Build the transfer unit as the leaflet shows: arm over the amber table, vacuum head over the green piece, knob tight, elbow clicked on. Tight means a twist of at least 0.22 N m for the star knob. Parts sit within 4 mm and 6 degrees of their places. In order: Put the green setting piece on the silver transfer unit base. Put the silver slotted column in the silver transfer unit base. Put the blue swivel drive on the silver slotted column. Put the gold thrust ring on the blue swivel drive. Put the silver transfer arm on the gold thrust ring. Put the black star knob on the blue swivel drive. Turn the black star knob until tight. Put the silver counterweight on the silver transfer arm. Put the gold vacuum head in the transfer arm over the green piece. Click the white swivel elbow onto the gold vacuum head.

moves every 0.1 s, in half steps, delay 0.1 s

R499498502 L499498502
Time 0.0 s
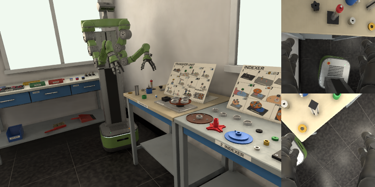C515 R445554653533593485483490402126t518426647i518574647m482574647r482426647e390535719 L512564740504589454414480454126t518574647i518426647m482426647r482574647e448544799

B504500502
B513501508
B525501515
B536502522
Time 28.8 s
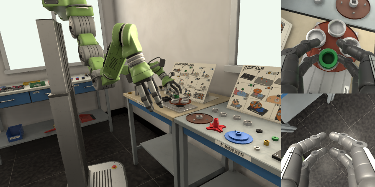C515 R508549399533593485485490402004t518490647i518510647m482510647r482490647e452533462 L554588564548571449427500431030t518523647i518477646m482476646r482525647e447537601

Lt500512500i500487501m500522490r500476489
Li500490500m500520490r500478489
Lm500519491r500480490
Lm500517493r500482492
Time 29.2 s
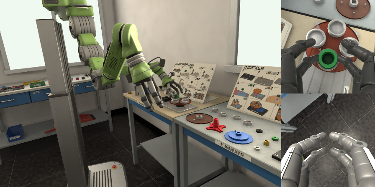C515 R508549399533593485485490402004t518490647i518510647m482510647r482490647e452533462 L554588564548571449427500431052t518534647i518466647m482475645r482525645e447537601

Lm500515495r500484494
Lm500513496r500486496
Lm500512497r500488497
Lm500510497r500490497
Lm500508498r500492498
Lm500506499r500494499
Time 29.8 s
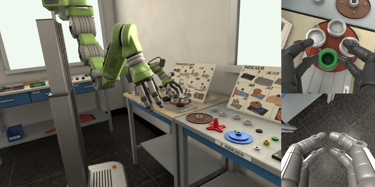C515 R508549399533593485485490402004t518490647i518510647m482510647r482490647e452533462 L554588564548571449427500431056t518536647i518464646m482474644r482525644e447537601

Lm500504500r500496500
Lm500502500r500497500
Lm500500501r500499500
Lm500499501r500501501
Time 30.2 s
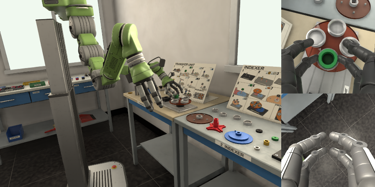C515 R508549399533593485485490402004t518490647i518510647m482510647r482490647e452533462 L554588564548571449427500431056t518536647i518464646m482473645r482526645e447537601

Lm500497501r500503501
Lm500496500r500505502
Lm500494500r500507502
Lm500494501r500508502
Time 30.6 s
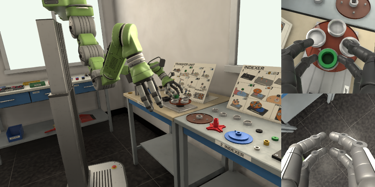C515 R508549399533593485485490402004t518490647i518510647m482510647r482490647e452533462 L554589564548571449427500431056t518536647i518464646m482469646r482530646e447537601

Lr500506500
Lm500497500
hold
hold
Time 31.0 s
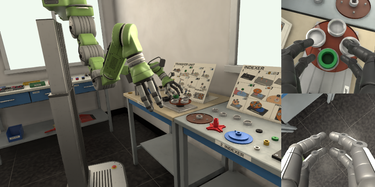C515 R508549399533593485485490402004t518490647i518510647m482510647r482490647e452533462 L554589564548571449427500431056t518536647i518464646m482465647r482536647e447537601

L478494524
L459490548
L441488570498498499500
L432484581498496499500
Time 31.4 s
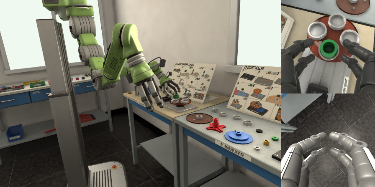C515 R508549399533593486485490402004t518490647i518510647m482510647r482490647e452533462 L548587572549571449428500431056t518536647i518464646m482464646r482536647e440540604

L424484587
L427484586500496500500
L427486586
L427486586499496502500
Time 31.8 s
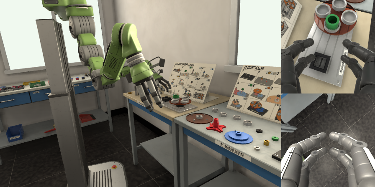C515 R508549399533593486485490402004t518490647i518510647m482510647r482490647e452533462 L535584587551571451430501429056t518536647i518464646m482464646r482536647e429544608

L425484588
L425484588500496500500
L425484588
L425486588500498500500e465506504
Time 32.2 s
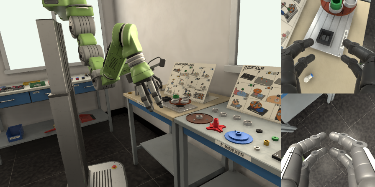C515 R508549399533593486485490402004t518490647i518510647m482510647r482490647e452533462 L521581605552571452432501427056t518536647i518464646m482464646r482536647e417545610

L425486588499498502500e474504505
L427486586499496502500e478500505
L428484587499496502500e482498506
L425486588500496500500
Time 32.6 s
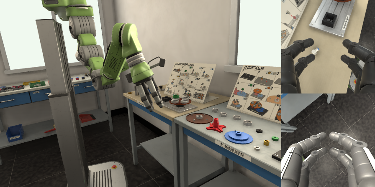C515 R508549399533593486485490402004t518490647i518510647m482510647r482490647e452533462 L506578623553570453433500426056t518536647i518464646m482464646r482536646e410546610

L425486588500496500500
L425486588
L425486588499498502500
L427488589499496502500
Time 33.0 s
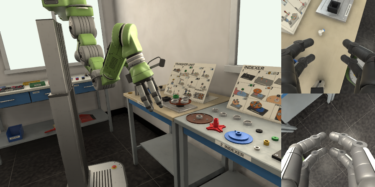C515 R508549399533593486485490402004t518490647i518510647m482510647r482490647e452533462 L492576641554570454435500424056t518536647i518464646m482464646r482536646e408545612

L429498586
L436510578500498500500
L452524555502498501500
L472532530
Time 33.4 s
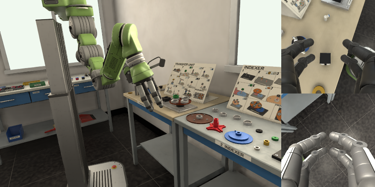C515 R508549399533593486485490402004t518490647i518510647m482510647r482490647e452533462 L479576657556570455437500422056t518536647i518464646m482464646r482536646e408543618

L488524512
hold
hold
hold
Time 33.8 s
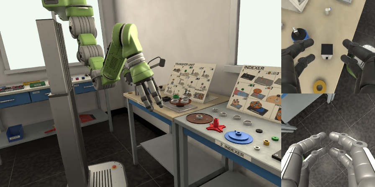C515 R508549399533593485485490402004t518490647i518510647m482510647r482490647e452533462 L477580660555570455437500422056t518536647i518464646m482464646r482536646e408544619

L507520497
L513542494500498500500
L513554494
L509552496
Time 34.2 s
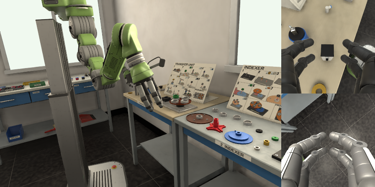C515 R508549399533593485485490402004t518490647i518510647m482510647r482490647e452533462 L479586659555571455438500422056t518536647i518464646m482464646r482536646e408545619

L504542498
L498528499
L496512502
hold
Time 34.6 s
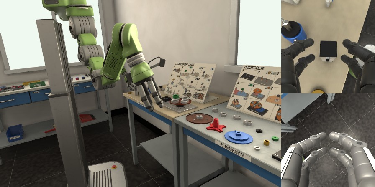C515 R508549399533593485485490402004t518490647i518510647m482510647r482490647e452533462 L480593658555571456438500422056t518536647i518464646m482464646r482536646e408546619

L497500501
hold
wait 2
Lt500494500i500506500m500505500r500494500
Lt500489500i500511500m500511500r500489500
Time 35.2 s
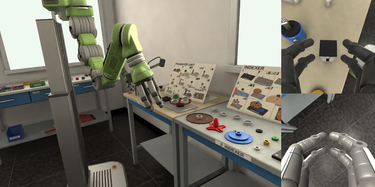C515 R508549399533593485485490402004t518490647i518510647m482510647r482490647e452533462 L480593658555571456438500422053t518534647i518465646m482465646r482535647e408547618

Lt500488500i500512500m500512500r500488500
Lt500488500i500512500m500512500r500488500
Lt500494500i500505500m500505500r500495500
Lt500496500i500505500m500505500r500495500
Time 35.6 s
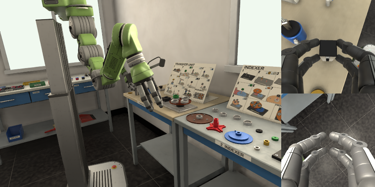C515 R508549399533593485485490402004t518490647i518510647m482510647r482490647e452533462 L480593658555571456438500422028t518521647i518477647m482477647r482523647e408547618

Lt500495498i500506498m500505498r500495498
Lt500487495i500517494m500516494r500484494
Lt500481492i500525489m500525490r500476490
Lt500483493i500524490m500523491
L499496502r500479492
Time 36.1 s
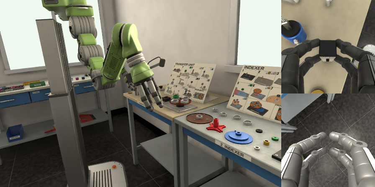C515 R508549399533593485485490402004t518490647i518510647m482510647r482490647e452533462 L480594658555571456438500422024t518519646i518479646m482479646r482520646e408547618

L499492502i500523491m500522492
L497482501t500484494m500521492
L497470501
L497454501i500522491r500480492
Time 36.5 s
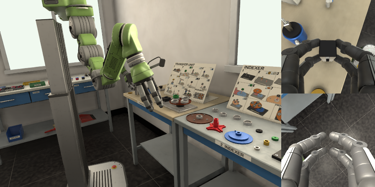C515 R508549399533593485485490402004t518490647i518510647m482510647r482490647e452533462 L480591658555571456438500422024t518519646i518479646m482479646r482520646e408546618

L497440501
L499448502
L499472502
hold
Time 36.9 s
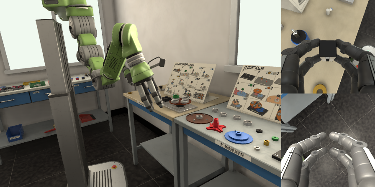C515 R508549399533593485485490402004t518490647i518510647m482510647r482490647e452533462 L480581658555571456438500421024t518519646i518479646m482479646r482520646e408544619

hold
hold
hold
L513486482
Re500498500 L533476461500496500500e498508480
